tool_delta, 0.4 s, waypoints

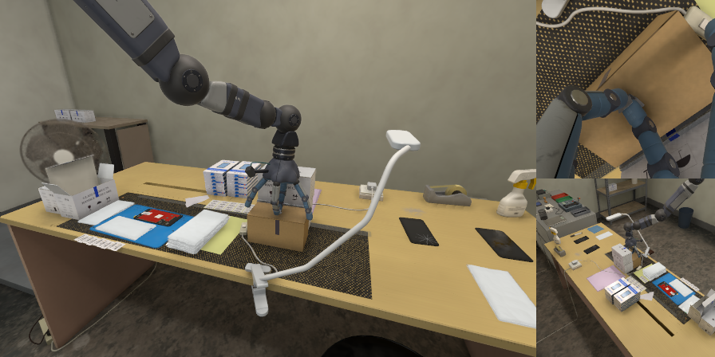R 27 338 640, -9 99 -9, 31 11 95, 0, tips 0 -8 145, 90 0 145, 0 6 145, -90 0 145. Base. Camera 445, 0 36 93, 100 0 0

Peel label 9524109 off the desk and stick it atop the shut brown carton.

R500500504500500500500t500502498i500500500m499503501r500500500 B500500500
